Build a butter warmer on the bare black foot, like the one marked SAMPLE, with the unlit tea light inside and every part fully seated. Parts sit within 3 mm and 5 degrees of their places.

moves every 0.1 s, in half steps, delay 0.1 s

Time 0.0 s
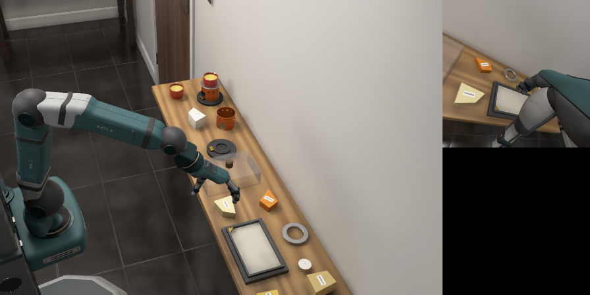C542 R504760493500600501600500491096t515488623i521606624m504606625e388691499

hold
Rm500498500
Ri498500500m500481499
Ri496500500m500456485
Ri495500500m501444462
Ri496500500m502457456
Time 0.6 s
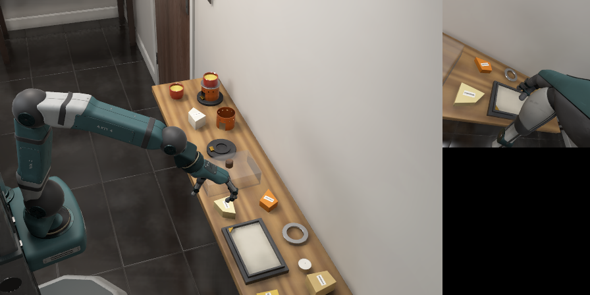C542 R504760493500600501600500491087t515488623i519605624m504575619e388691499

Rm502480467
hold
Rm501498493
Rt500501501i500498501m500500495
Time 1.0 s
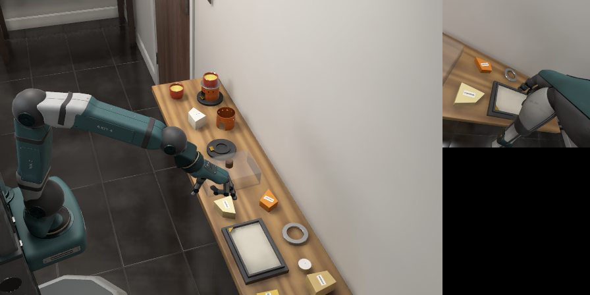C542 R504760493500600501600500491072t515488623i516605624m506544579e388691499

R509504497497496499500t500511501i500483501
R524508491492492496500t500512501i500484501
R542516487487484494500t500513501i500487500
R557520482480478492500t500509501i500490500
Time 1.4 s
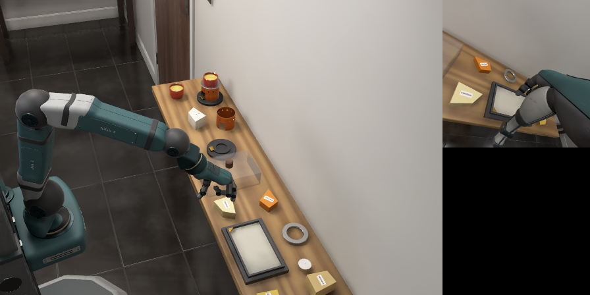C542 R508761491502600497600498495055t515496624i516590625m506544574e391691498

R567524478478476491500i500494500
R570524477475474490500t500503498i500494500
R570524477475474490500t500507499
R568526477473474491500t500501500i500496500
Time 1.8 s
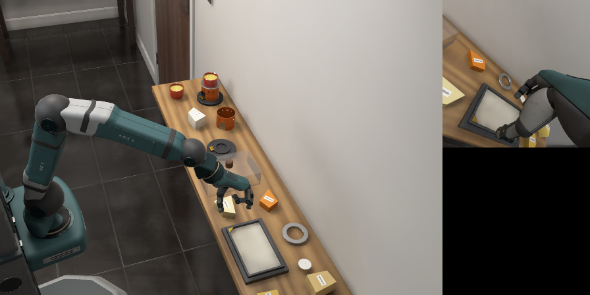C542 R524767486511597479598493516042t515506625i516582625m506544574e405695497

R568528477473476489500t500511500i500486499m500500498
R568526477473476489500t500504500i499500500m500499500
R568526477473476491500t500503500m500500501
R568526477471478491500t500500499m500500501
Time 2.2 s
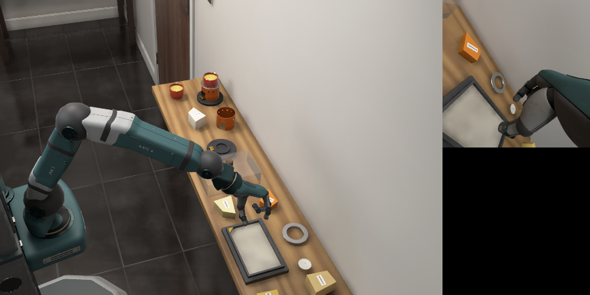C542 R537771481521592465594491533032t515513625i515576625m506543573e415699496

R568528476471478489500i500503500
R568526476471478489500
R567526478471480491500
R567526478471480491500
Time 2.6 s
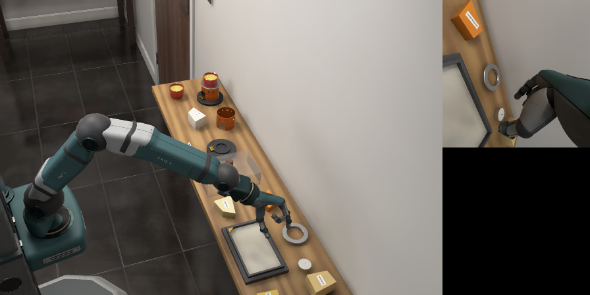C542 R552777475533581451587495549035t515513624i515581625m506543574e426706494

R555522480476484492500t500500501
R540516486481488494500
R523508492488492496500
R511504496
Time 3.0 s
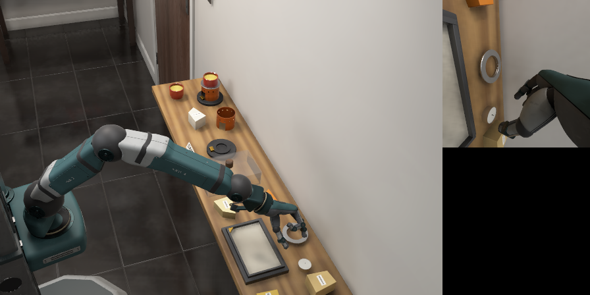C542 R563780471542571443581500559035t515512625i515581625m506543574e436713492

R504502499497498499500
hold
hold
hold
R502502499
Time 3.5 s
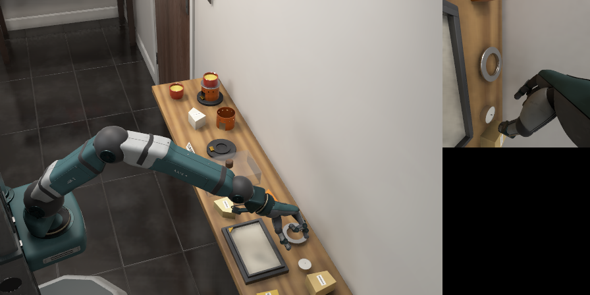C542 R564781471543569442580501560035t515512625i515581625m506543574e437714492

R509516490500502500500
R514532480
R519542476500504500500
R517542477
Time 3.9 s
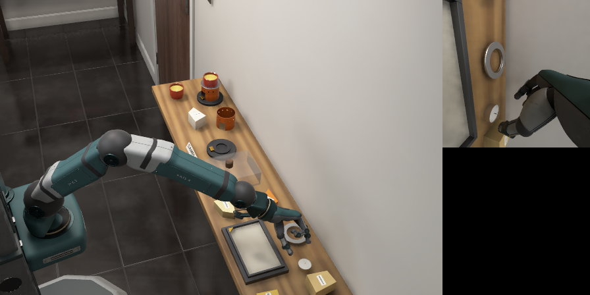C542 R567786468542570442581501558035t515512625i515581625m506543574e440718491

R516536479500504500500
R512532481
R511528483499502498500
R510524486499502498500
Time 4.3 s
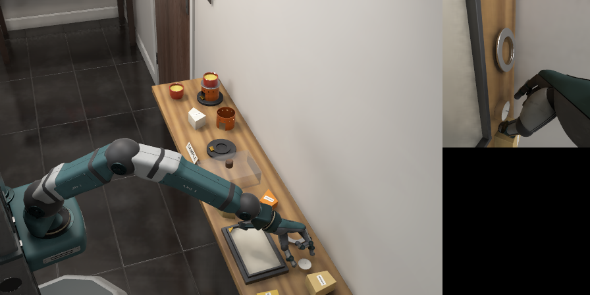C542 R569793464541570441582501557035t515512625i515581625m506544574e444722489

R507514491t500504500i501495500m500500499
R503508497t500503500i500498500m500500501
Rt500504500i500496500m500500499
Rt500501500i500501500m500500501
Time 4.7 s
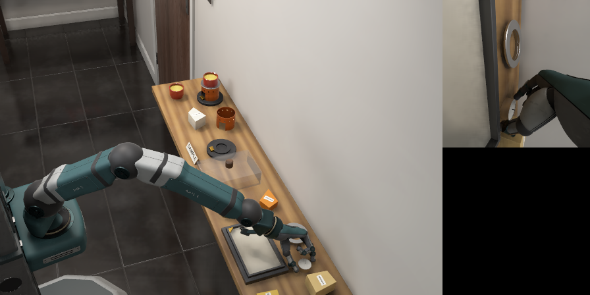C542 R571796462541569440583500556031t515515625i515578625m506543574e446725488

R500500500t500505500i500495500
Ri500495500
Rt500505500
Rt500505500i500495500
Rt500502500i500498500
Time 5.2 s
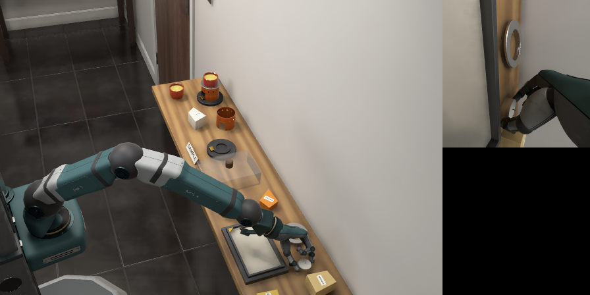C542 R571796462541569440583500556023t516520625i515573625m506543575e446725488

Rt500504499i500496499m500500499
Rt500507499i501494499m500500497
hold
Rt500507499i501493499m500500497
Ri500493499m500500497
Rm500500497
R498496501m500500497
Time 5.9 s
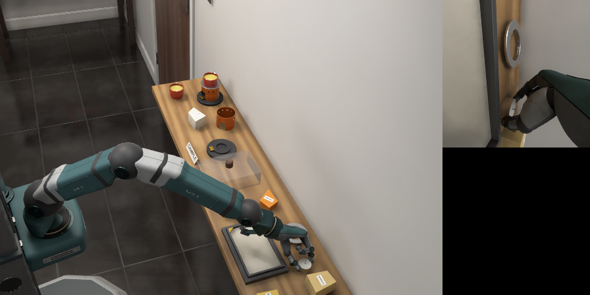C542 R571796462541569440583500556020t515523625i515571625m506544570e446725488

R495478508
R489456523500498500500m500500497
R476442547500494500500
R464440570500490500500
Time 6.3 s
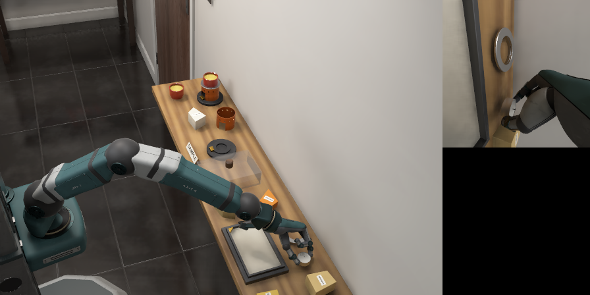C542 R569790466542569441582500558020t515523625i515571625m506544567e444722489

R458440583500488500500m500501498
R455444588501488502500
R453450594501486502500
R452456596501486502500
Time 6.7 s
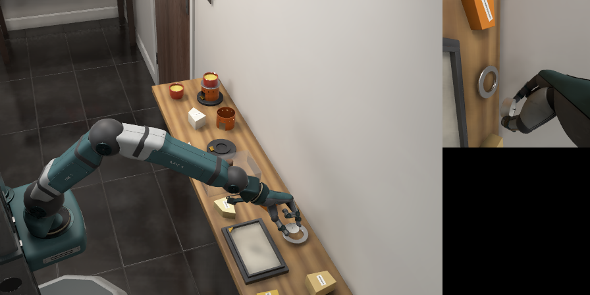C542 R560778483547569445576500565020t515523625i515571625m506544565e433711495

R452462596500484500500
R451470599500484500500
R449476601501482502500
R448482604501482502500
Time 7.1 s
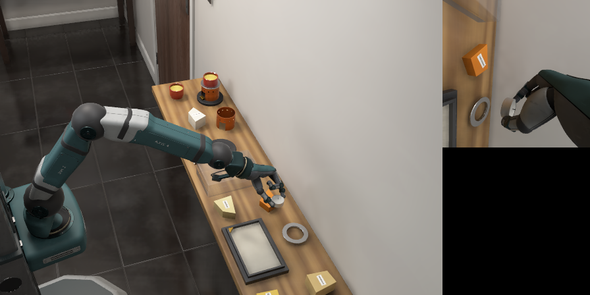C542 R550770504553569451568500573020t515523625i515571625m506545565e422703501

R449488606501482502500
R449494606501480502500
R449498606500480500500
R448500604500480500500
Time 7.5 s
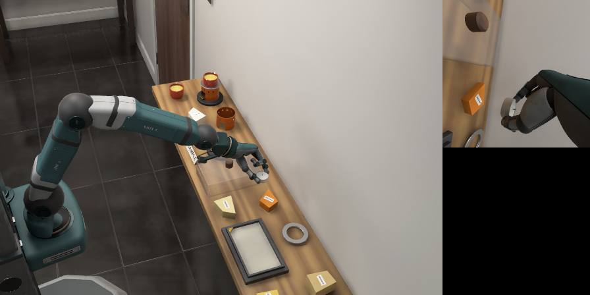C542 R539768525559569458557500582020t515523625i515571625m506545565e414698506

R446500604501480502500
R447500606501480502500
R448502608500480500500
R447506606500478500500
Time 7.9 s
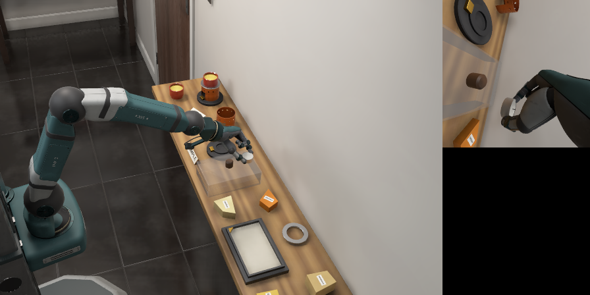C542 R528768547564569468545500589020t515523625i515571625m506545565e407696509

R449510606500478500500
R448518604501480502500
R449534599503480501500
R453546594502482499500
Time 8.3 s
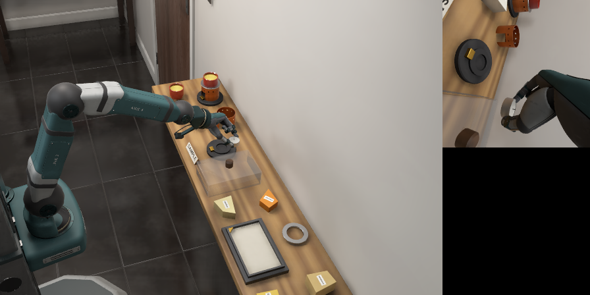C542 R518771569568569478531501595020t515523625i515571625m506545565e405696513

R462560577500484500500
R470568558500488500500
R479558537
R489542521501496502500
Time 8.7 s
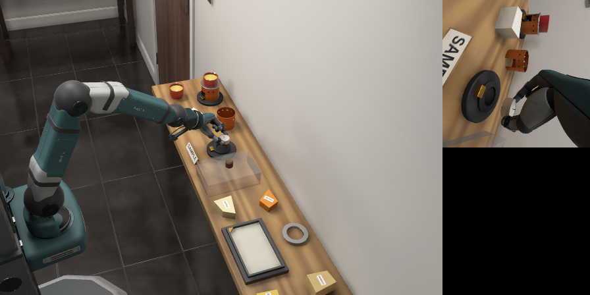C542 R511783583571569485521500598020t515523625i515571625m506545565e408698519

R493526511
R498514505
hold
hold
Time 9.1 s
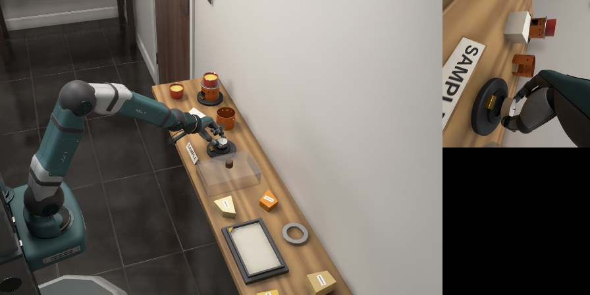C542 R510788585570570486520500598020t515523625i515571625m506545565e410700522

hold
R498504501
R500510500
R500514500
R500514500
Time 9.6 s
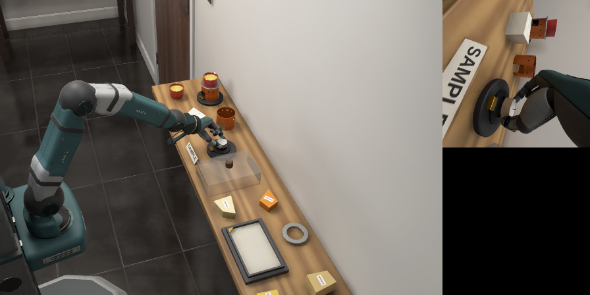C542 R510789585570570486520500598020t515523625i515571625m506545565e411700522

R499512498
R499512498
R500508500
hold
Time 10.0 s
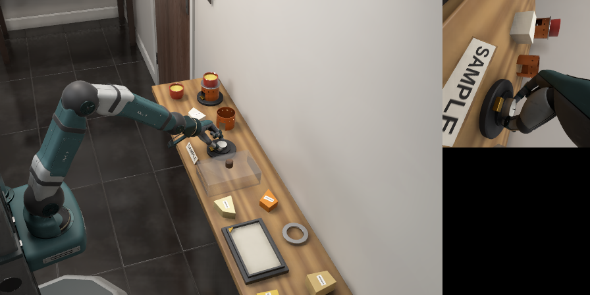C542 R510792585570570486520500598020t515523625i515571625m506545565e412701523

hold
Rt500503499i500497499
Rt501500500i500499500
Rt500498500i500502500
Rt500496500i500504500
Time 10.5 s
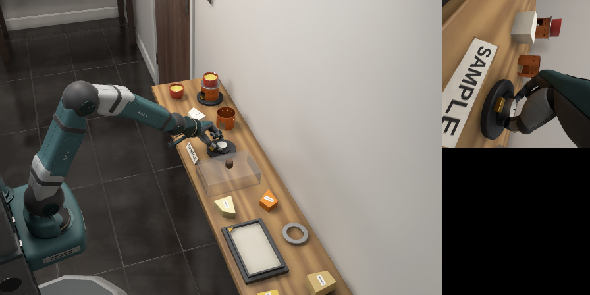C542 R510792585570570486520500598021t514522624i515572625m506545565e412701523

Rt500493500i500507500m500499502
Rt501493500i501507500m500499505
Rt501496500m500500506
Rt501499500i501501500m500500506
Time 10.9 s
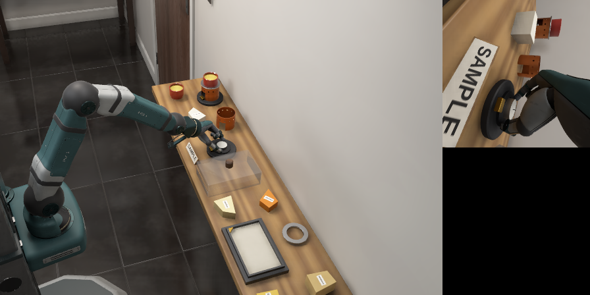C542 R510793585570570486520500598031t515515625i515579625m506543568e412701523

R494488502501500502500i500499500m500500505
R483470506501500504500
R478454516508504510500t500488500i499511500m500500502
R485450529513510519500t500479500i500521500
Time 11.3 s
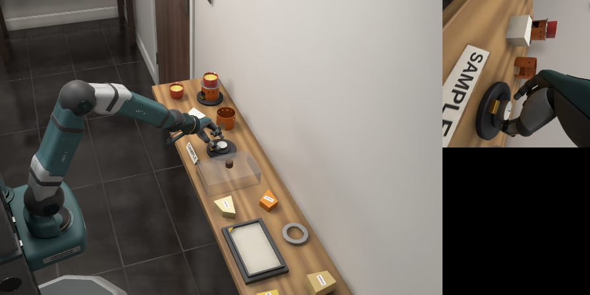C542 R507787587568572487521499598034t515514625i515580625m506544574e409699521

R496458537517516524500i500519500
R505468538518520527500
R510476539518522527500
R512478538518522526500
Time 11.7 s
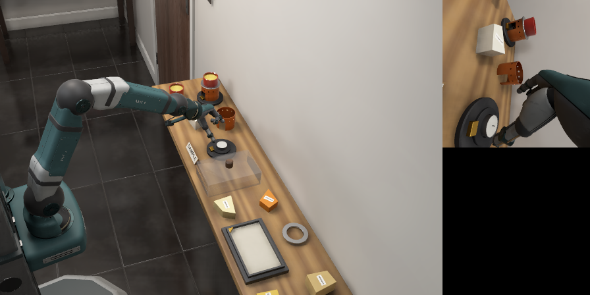C542 R507781593553584488533492594062t515495624i515599625m506544574e408699522

R511480536518522526500
R511478536518524526500
R511480536518524526500
R513480536518526526500
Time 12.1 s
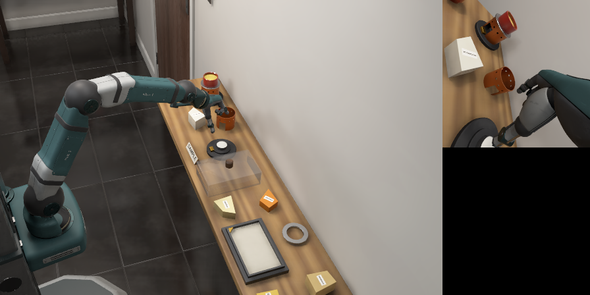C542 R509777601534594492550489586063t515494624i515600625m506544574e412702526

R512480534515526524500
R512480534515526524500
R511480536515526524500
R511482536514526522500
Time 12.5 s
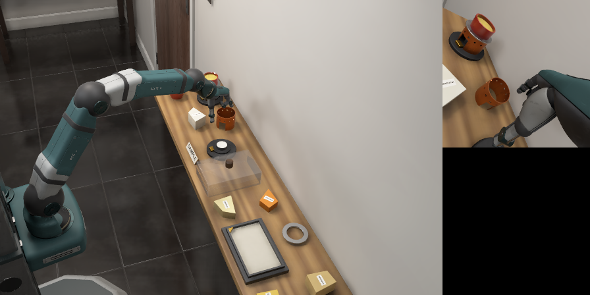C542 R510773609515599499568491573063t515494624i515600625m506544574e417707531

R512482534514526522500
R512482532513526523500
R510484528511524519500
R506490523507518514500
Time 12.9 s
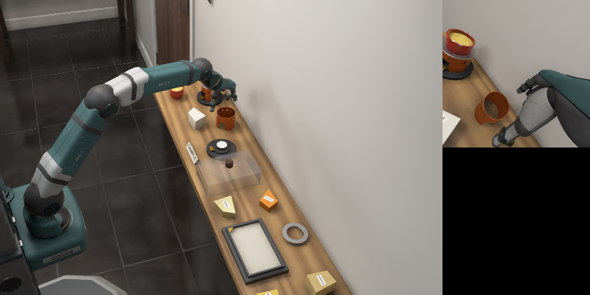C542 R512769616499600507582497558063t515494624i515600625m506544574e423713536

R503494514505510509500
R503496508503506503500
hold
hold
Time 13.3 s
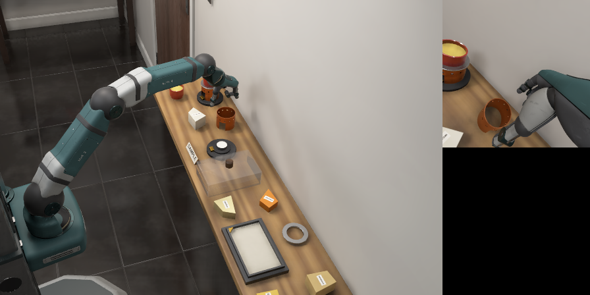C542 R513768619494599510586500551063t515494624i515600625m506544574e425716539

R500498500500500500500
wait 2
Rm500500501
Rt500499500i502502500m499501512
Rt500496499i504504499m498512532
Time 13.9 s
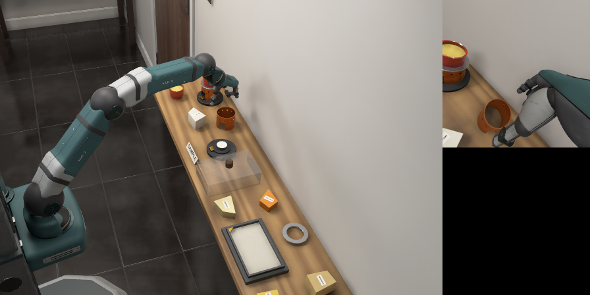C542 R513768619494599510586500551063t515494624i515600625m506544574e425716539

Rt500495499i505505499m498541547
Rt500495499i504504499m499554539
Rm500546519
Rm500529503
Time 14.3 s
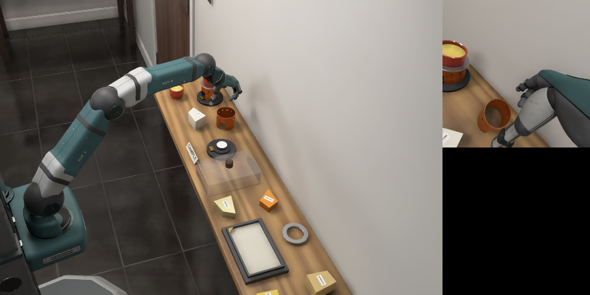C542 R513768619494599510586500551086t515489623i520603625m504576622e425716539

Rm500514500
hold
Rm500503500
R503512501t500506501i500495501m500496499
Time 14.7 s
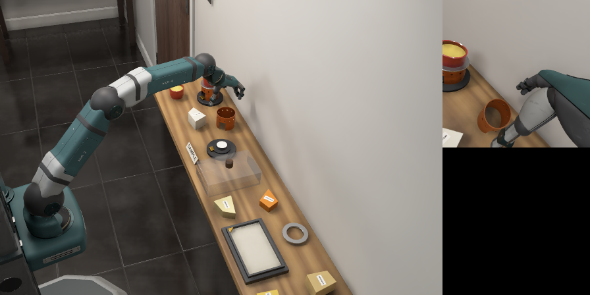C542 R513768619494599510586500551096t515488623i521606624m504606626e425716539

R507532508
R510548511i500495501m500495500
R510554511t500504501i500497501m500499501
R507550508t500501500i500499500m500498500
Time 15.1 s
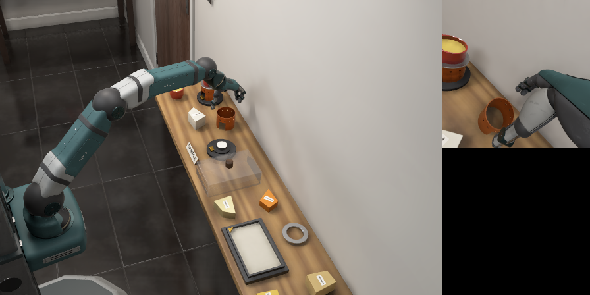C542 R514773621494599510586500551092t515494624i521601625m504602625e427718540

R503546508m500498500
R502538506t500499500
R499534503
R498526501t500502500i500499500
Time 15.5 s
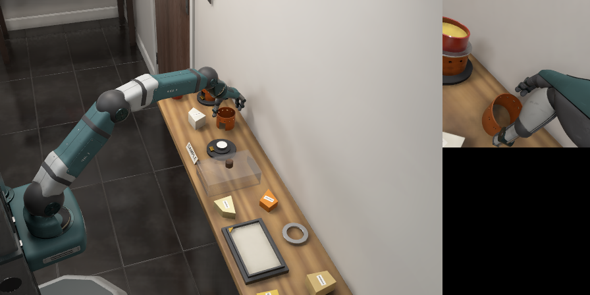C542 R515783622494599510586500551090t515495624i521599625m504600625e428721542

R499516503t500507501i500496501m500498500
R501506502t500501500i500499500m500499500
Rt500504501i500496501m500497500
Rt500499500i500501500m500499500
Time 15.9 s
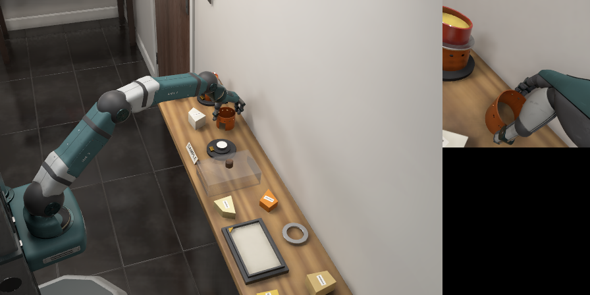C542 R515787623494599511586500552084t515499625i521597626m504598625e429722542

Rt500504500i500498500m500498500
Rt500507499i500492499m500490500
Rt500508499i500491499m500488500
Rt500507499i500490499m500489500
Rt500499500i500503500m500503500
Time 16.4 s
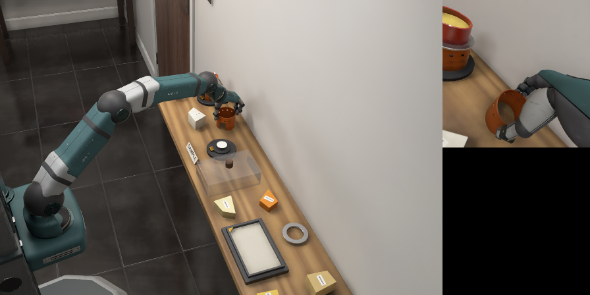C542 R515787623494599511586500551069t515504624i521589625m504588625e429722542

Rt500503501i500502501m500504500
hold
Rt500508500i500494500m500496500
hold
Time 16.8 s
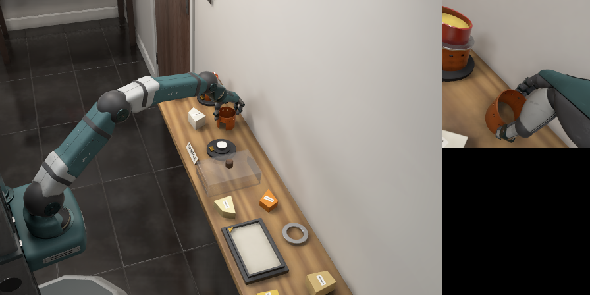C542 R515787623494599511586500551069t515506625i521590626m504590625e429722542

hold
Rt500506500
Rt500507500i500496500
R499500498500500500500
R499500498503506503500
R501500497510514505500
R501500497515522507500
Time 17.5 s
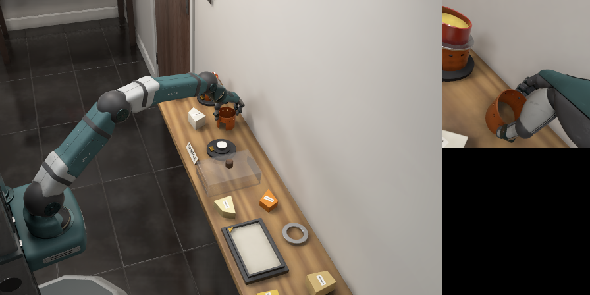C542 R515787623493599512587500550069t515506624i521589625m504589626e429722542

R501500496518526508500
R500500494522530509500
R500500494524530508500
R500500494526530508500
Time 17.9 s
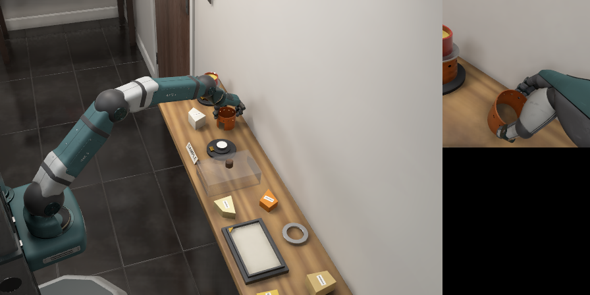C542 R515787622491596526594500533069t515506624i521589625m504589626e427719540

R500502494527528505500
R498502494529526504500
R498502494529526504500
R498504494531524504500t502506500
